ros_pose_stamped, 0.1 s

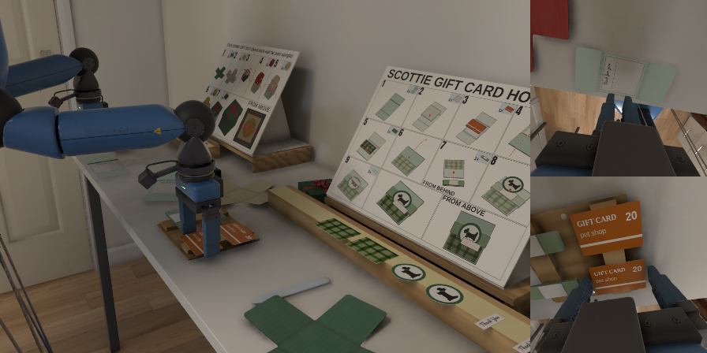R 341 -397 24, 0 1 -100, -25 -97 -1, 94. L 437 175 68, 0 0 -100, -26 -97 0, 16. Base. Camera -162 -1059 452, 67 65 -35, 70 -72 -1
right_pose: {position: {x: 0.3408, y: -0.3971, z: 0.0238}, orientation: {x: -0.992, y: 0.128, z: 0.001, w: 0.003}}
right_gripper: {position: 0.0939}
left_pose: {position: {x: 0.4367, y: 0.1750, z: 0.0677}, orientation: {x: -0.992, y: 0.130, z: -0.002, w: 0.001}}
left_gripper: {position: 0.0160}
base: {forward: 0.0000, left: 0.0000, turn_left: 0.000}

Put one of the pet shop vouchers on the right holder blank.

right_pose: {position: {x: 0.3411, y: -0.3972, z: 0.0237}, orientation: {x: -0.992, y: 0.127, z: 0.001, w: 0.003}}
right_gripper: {position: 0.0819}
base: {forward: -0.0001, left: -0.0001, turn_left: 0.000}
